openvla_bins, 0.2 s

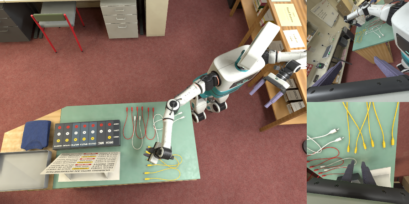R -45 343 1372, -43 19 88, -41 83 -38, 28. L 656 -18 1255, -60 73 33, -28 -57 77, 128. Base. Camera 1507, 2 -37 -93

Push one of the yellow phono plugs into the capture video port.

122 127 141 137 123 135 56 128 128 128 128 128 128 255 128 128 128
